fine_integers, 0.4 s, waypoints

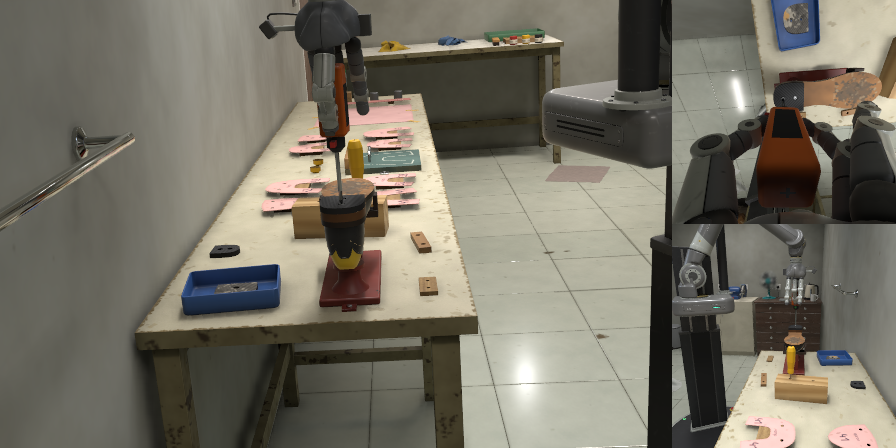R 237 481 310, 3 1 -100, 86 -52 2, 35, tips 0 -30 175, 30 103 174, 0 29 178, -30 100 175. Base. Camera -993 926 518, 91 -32 -28, -35 -93 -8
23743,48103,31028,27264,15401,468,3490,0,-2965,17478,3034,10262,17359,0,2855,17772,-3034,9996,17454,0,0,0

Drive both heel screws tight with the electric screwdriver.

23758,48010,30264,27265,15372,400,2036,0,-679,16666,3034,10798,16992,0,-988,16168,-3034,9962,17472,-4,0,6
